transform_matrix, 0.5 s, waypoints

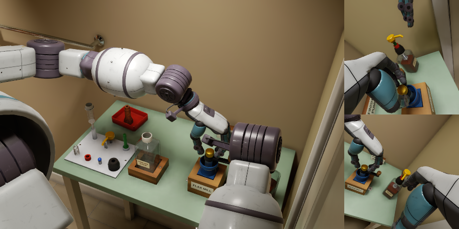R 484 -478 255, 0 0 -100, 100 0 0, 119, tips 21 -14 152, 30 130 154, 6 130 155. L 601 -294 167, -1 0 -100, -49 87 1, 31, tips 23 -33 152, 33 -82 154, 9 -85 154. Camera -101 -635 918, 65 44 -62, 57 -82 0
right matrix: 0.000 1.000 0.000 0.484 1.000 0.000 0.000 -0.478 0.000 0.000 -1.000 0.255; gripper: 0.119; thumb: 0.021 -0.014 0.152; index: 0.030 0.130 0.154; middle: 0.006 0.130 0.155
left matrix: -0.870 -0.492 -0.010 0.601 -0.492 0.870 0.004 -0.294 0.007 0.008 -1.000 0.167; gripper: 0.031; thumb: 0.023 -0.033 0.152; index: 0.033 -0.082 0.154; middle: 0.009 -0.085 0.154

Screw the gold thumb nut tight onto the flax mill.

right matrix: -0.001 1.000 0.000 0.484 1.000 0.001 0.000 -0.479 0.000 0.000 -1.000 0.255
left matrix: -0.207 -0.978 -0.004 0.599 -0.978 0.207 0.006 -0.298 -0.005 0.006 -1.000 0.167; gripper: 0.026; thumb: 0.021 -0.036 0.153; index: 0.033 -0.080 0.154; middle: 0.009 -0.081 0.154
